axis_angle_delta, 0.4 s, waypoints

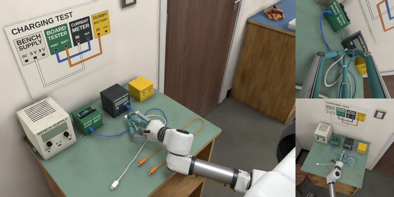R 664 -149 838, 95 6 -31, 21 -85 48, 4, tips 0 -8 200, 8 4 199, -7 5 200. Camera 13 280 1593, 60 -49 -64, -64 -77 -1

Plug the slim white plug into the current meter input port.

position: 1.1 0.0 0.0; rotation: 0.88 -0.12 0.45 2.1; gripper: 0.0; thumb: 0.0 0.3 -0.1; index: -0.1 0.0 0.0; middle: 0.2 -0.3 -0.1
